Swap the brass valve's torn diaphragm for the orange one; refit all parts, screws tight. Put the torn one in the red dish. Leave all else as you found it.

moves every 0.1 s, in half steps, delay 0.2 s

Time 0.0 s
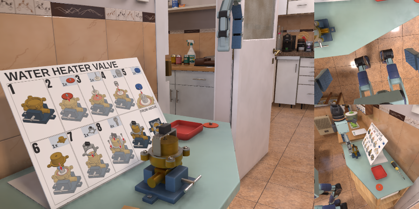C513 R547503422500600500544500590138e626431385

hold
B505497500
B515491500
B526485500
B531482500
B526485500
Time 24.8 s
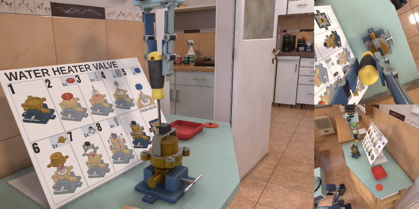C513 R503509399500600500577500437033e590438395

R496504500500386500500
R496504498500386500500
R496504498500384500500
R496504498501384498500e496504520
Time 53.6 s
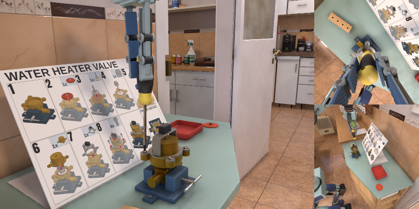C513 R493509384500600500440500580033e579446401

R501506503498382499500e501504529
R501506503498384499500
R501506503498386499500
R501506503498386499500
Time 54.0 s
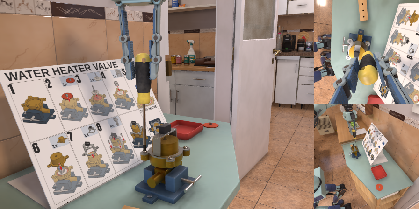C513 R494509384500600501400500505033e578446405

R501504503498392499500
R501496503498432499500
R502490501499484502500
R501488498500546500500
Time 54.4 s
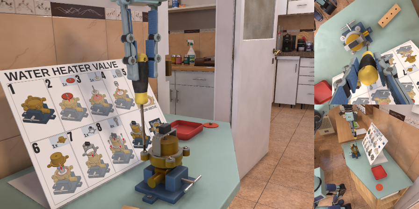C513 R494509385500600500429501429033e578448410

R499494497500594500500
R495498496500614500500
R497498497502614501500
R496498498502616501500e501498483
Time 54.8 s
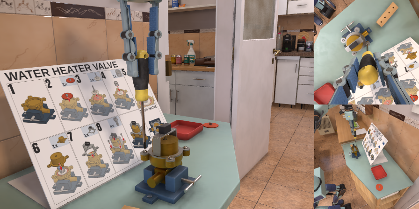C513 R494507384500600500413500451033e578447408

R496500498500618500500
R497500501500618500500
R497498501500616500500
R497498501500618500500
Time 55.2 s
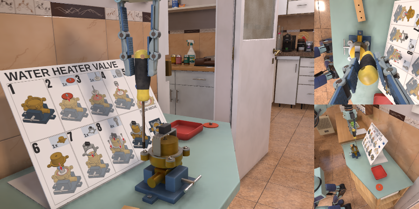C513 R494507384500600500407500537033e579446404

R497500503500616500500
R497500503502616501500
R497500501502616501500
R499500502500618500500
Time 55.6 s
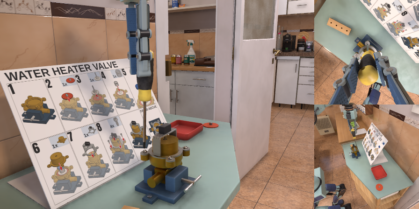C513 R493507384500600500471500596033e579445399

R500498504500616500500
R502498505500616500500
R503500503502616501500
R503500503502616501500
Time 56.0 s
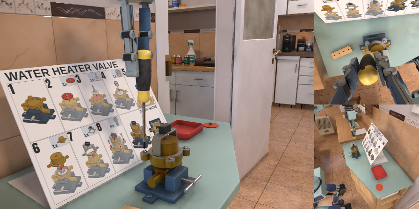C513 R493507385500600500557500582033e579445396

R502500501500616500500
R504500502499616502500
R504498502502610501500
R503498499500566500500e503498499
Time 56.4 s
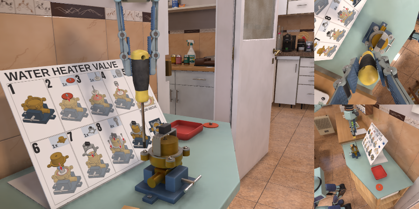C513 R493507386500600500600500508033e580444392

R500500500500522500500
R499500502500504500500
hold
R500500500500506500500
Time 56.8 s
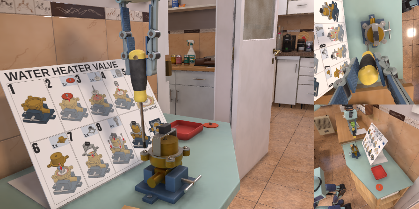C513 R494507386500600500590500456033e581443391

R502502501500538500500
R503506499500566500500
R501510498500542500500
R501514498500498500500
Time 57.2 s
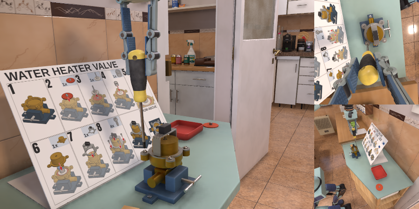C513 R494507386500600500583500445033e581443391

R500510500500446500500
R498506499500406500500
R496506500499388497500
R496506500499384497500
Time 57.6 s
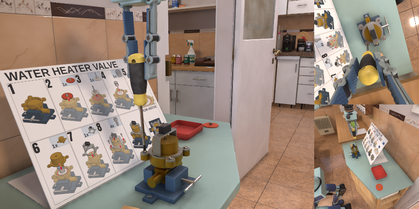C513 R494509386499600500583501444033e581443391

R498506499498384499500
R498506499500386500500
R497506497500384500500
R497506497500384500500
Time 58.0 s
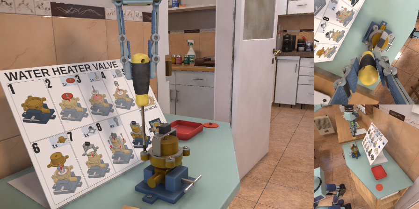C513 R493509385500600500597500526033e580444393

R499506497498384499500
R499506497498386499500
R501506498498386499500
R501506498500384500500e498504523
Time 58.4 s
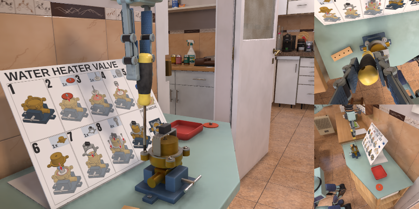C513 R493509385500600500542500591033e580444396

R501506498500384500500
R500506500498386499500
R502506501498386499500
R503506499498384499500
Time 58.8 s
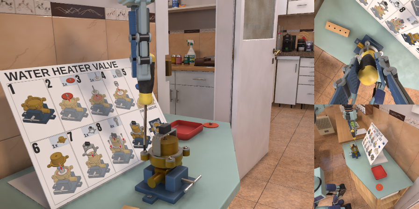C513 R494509384500600501459499591033e579445400

R502506501500384500500
R502506501498386499500
R501506503498386499500
R501506503498384499500
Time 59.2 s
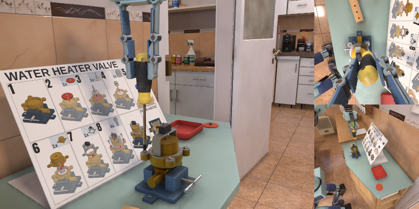C513 R494508384500600501404500527033e579446404

R501506503498384499500
R501504503498394499500e494512528
R501496503498432499500
R500490500498484499500
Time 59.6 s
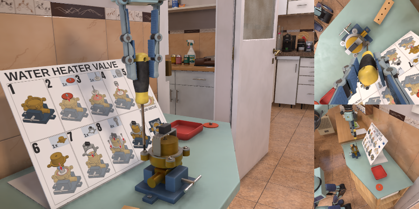C513 R494508385500600500417500445033e578447408

R501488498500544500500
R499494497502592501500
R497498497502614501500
R497500497500616500500
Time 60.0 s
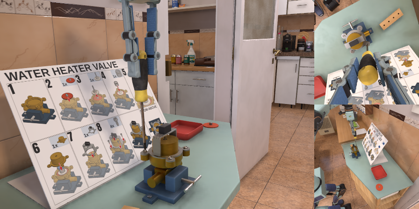C513 R495507385500600500425500434033e578448410

R499498497500614500500
R498500499500618500500
R496500498502618501500
R496498500502618501500
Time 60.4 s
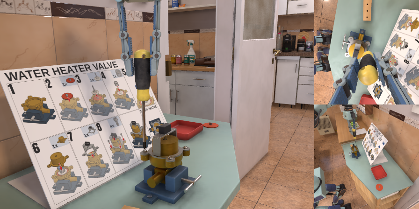C513 R494507384500600500401500515033e579446404

R497498501500616500500
R497500503500616500500
R497500503500618500500
R499500502500618500500
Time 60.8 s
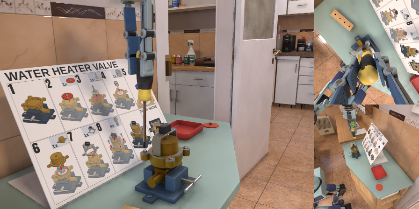C513 R493507384500600500450500587033e579445400

R501498503502618501500e504496491
R499498502502616501500
R498500504500618500500
R501500503500616500500
